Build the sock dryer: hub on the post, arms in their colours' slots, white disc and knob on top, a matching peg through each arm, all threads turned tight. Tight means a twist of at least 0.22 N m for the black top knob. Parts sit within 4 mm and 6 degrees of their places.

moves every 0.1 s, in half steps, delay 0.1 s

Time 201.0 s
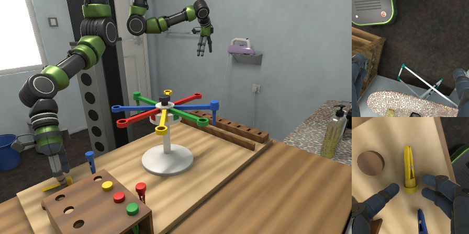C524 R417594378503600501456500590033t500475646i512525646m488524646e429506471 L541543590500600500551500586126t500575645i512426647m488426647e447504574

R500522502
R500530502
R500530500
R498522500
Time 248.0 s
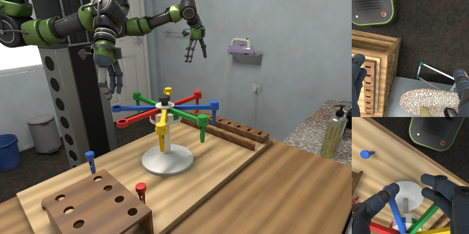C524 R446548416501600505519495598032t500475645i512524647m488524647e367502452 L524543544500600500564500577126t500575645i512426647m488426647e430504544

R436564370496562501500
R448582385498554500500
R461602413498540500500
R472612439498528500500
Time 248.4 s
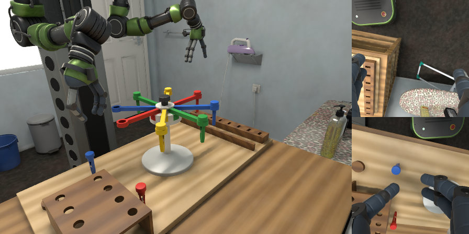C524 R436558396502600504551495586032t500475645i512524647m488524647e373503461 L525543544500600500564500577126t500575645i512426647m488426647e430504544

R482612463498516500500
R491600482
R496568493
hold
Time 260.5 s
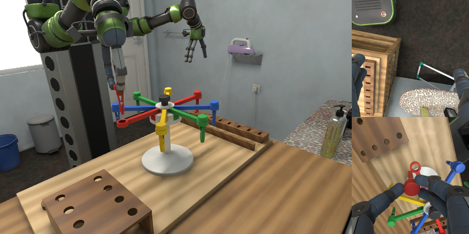C524 R464531379499600503456497590016t500483645i512515646m488517646e396506444 L524543544500600500564500577126t500575645i512426647m488426647e429504544

R494516510t500505498i500496499m500494498
hold
hold
Rt500506498
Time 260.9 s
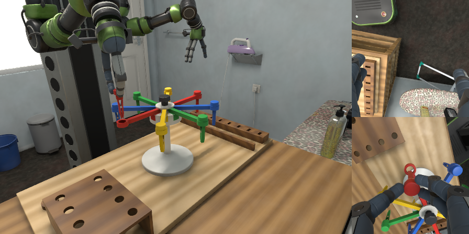C524 R463534381498600504455496589017t500483645i512515646m488518646e393506447 L525543544500600500564500577126t500575645i512426647m488426647e430504544

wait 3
R498498500
hold
hold
R497516503498500500500
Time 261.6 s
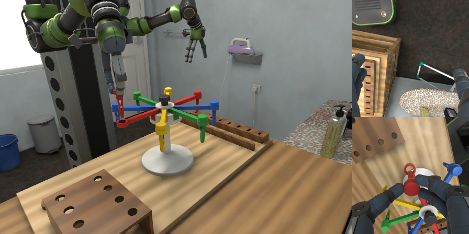C524 R463534381498600504455496589017t500483645i512515646m488518646e393506447 L525543544500600500564500577126t500575645i512426647m488426647e430504544

R497536503496500501500
R497554503
R496560501
R496562501
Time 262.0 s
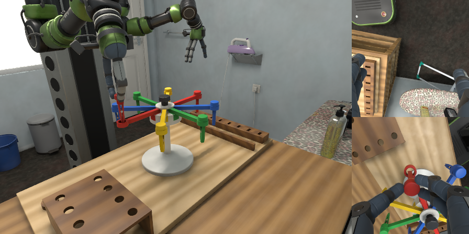C524 R463538381498600502455497589017t500483645i512515646m488518646e392506448 L525543544500600500564500577126t500575645i512426647m488426647e430504544

R496562501
R496554501
R497544503
R499528502
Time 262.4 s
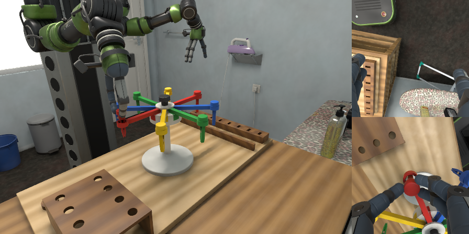C524 R463548381498600502455497589017t500483645i512515646m488518646e390506449 L525543544500600500564500577126t500575645i512426647m488426647e430504544

hold
hold
hold
hold
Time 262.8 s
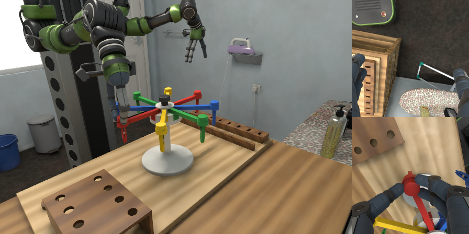C524 R463552381498600502455497589017t500483645i512515646m488518646e390506450 L525543544500600500564500577126t500575645i512426647m488426647e430504544

R498498500t500503499i500498499m500497499
R498496500t500499500i500499500m500499500
Rt500498500i500502500m500502500
R498494500t500497500i500503500m500503500
Rt500497500i500504500m500504500
R498494500t500496500i500507500m500505500
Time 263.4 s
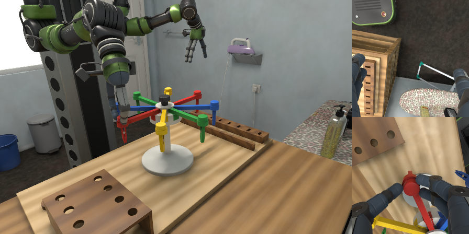C524 R463552381498600502455497589022t500480645i512517646m488520646e390506450 L525543544500600500564500577126t500575645i512426647m488426647e430504544

R498490500t500496500i500506500
R498486500
R499478502
R499474502i500501500
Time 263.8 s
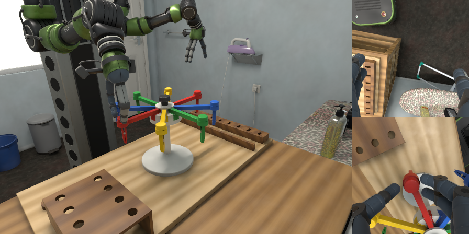C524 R463550381498600502455497589031t500476645i512523646m488524646e390506450 L525543544500600500564500577126t500575645i512426647m488426647e430504544

R499478502
hold
hold
hold
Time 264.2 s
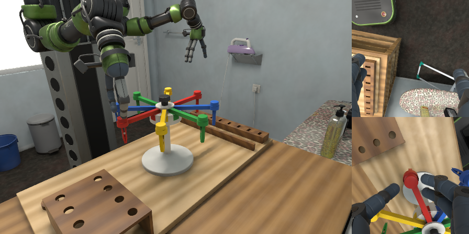C524 R463547381498600502455497589032t500475645i512524646m488524646e390506449 L525543544500600500564500577126t500575645i512426647m488426647e430504544

Rt500499500
hold
R494490501t500490500i500510500m500509500
R491474504t500485500i500515500m500515500
R480456509
R462444520500500498500i500508500
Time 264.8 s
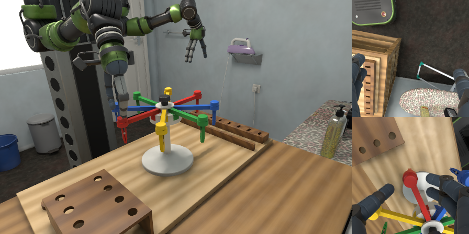C524 R463545382498600502455497589053t500464645i512534647m488534646e390506449 L525543544500600500564500577126t500575645i512426647m488426647e430504544

R443440529498500499500
R431440536497500497500
R431446536t500500501
R440456532498500499500
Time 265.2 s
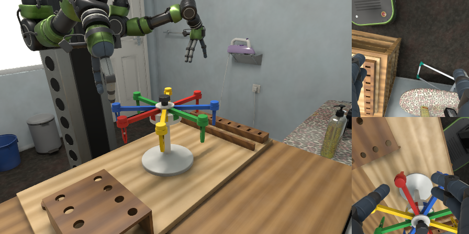C524 R454536386499600501455499589062t500460645i512539647m488539646e385506454 L525543544500600500564500577126t500575645i512426647m488426647e430504544

R456468524
hold
R489492507500500500500
hold
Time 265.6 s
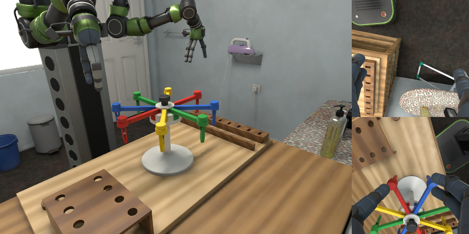C524 R448531389500600500455500589062t500460646i512539647m488539646e379504459 L524543544500600500564500577126t500575645i512426647m488426647e430504544

hold
hold
hold
hold
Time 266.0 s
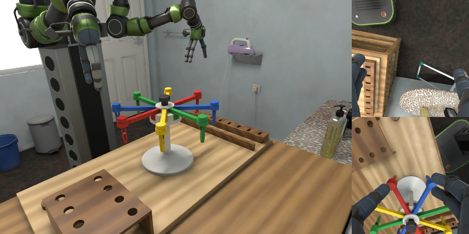C524 R447531390500600500455500589062t500460646i512539647m488539646e379504460 L525543544500600500564500577126t500575645i512426647m488426647e430504544

hold
hold
hold
hold
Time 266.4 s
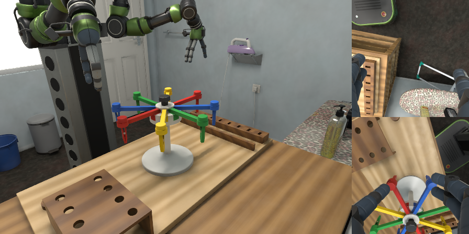C524 R447531390500600500455500589062t500460646i512539647m488539646e379504460 L525543544500600500564500577126t500575645i512426647m488426647e430504544

done
